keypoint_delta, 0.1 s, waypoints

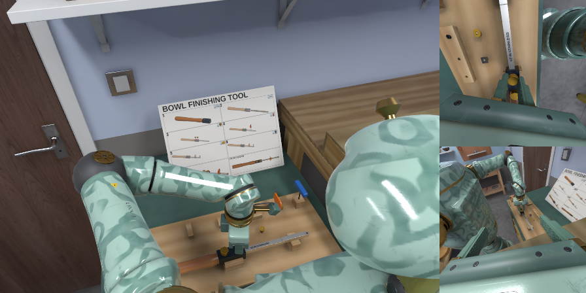R 430 395 408, -91 40 -4, -6 -4 100, 110. L 27 716 448, 0 100 0, -7 0 -100, 20. Base. Camera 1664, -2 64 77, 100 3 0

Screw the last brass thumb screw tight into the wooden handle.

R500500499500499501500499501 L500500500492500522507500477 B500500500
